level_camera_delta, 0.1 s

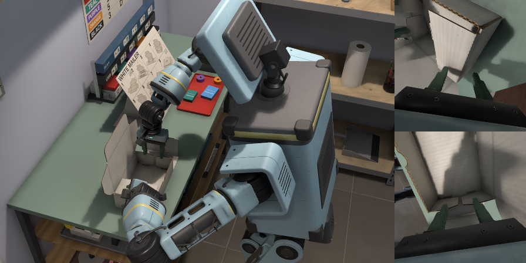R -161 1366 1346, -2 100 0, -97 -2 25, 57. L -240 1367 1131, -40 70 58, -22 54 -81, 56. Base. Camera 1447, 0 68 73, 100 -1 0

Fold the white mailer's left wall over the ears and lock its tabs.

R500518502499500498502 L498502501500500500500 B500500500
